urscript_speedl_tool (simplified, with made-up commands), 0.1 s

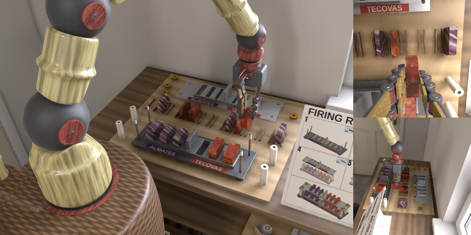R 168 811 998, 1 100 1, 88 0 -47, 21. Base. Camera 956, -5 63 77, 100 8 0

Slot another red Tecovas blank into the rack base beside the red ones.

speedl(in_tool([-0.162, -0.144, -0.034, 0.00, 0.00, 0.00]), a=5)
rq_move(254)
set_base([0.000, 0.000, 0.00])
